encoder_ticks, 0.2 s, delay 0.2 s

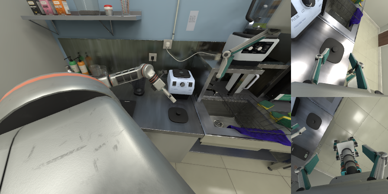R joints 129 2 -89 78 -95 123 -143, 416 52 1282, 0 0 -100, 0 -100 0, 144. L joints 21 66 -19 106 -105 72 -27, 562 362 964, 42 -59 -70, -51 -78 36, 72. Torso joints 324. Camera 93 66 1420, 47 60 -65, 78 -62 0
3518,2065,1036,2933,969,3452,422,144,2287,2798,1833,3255,856,2862,1743,72,324

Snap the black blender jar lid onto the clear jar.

3517,2065,1036,2933,969,3452,422,144,2494,2697,1619,3158,727,2975,1430,72,324
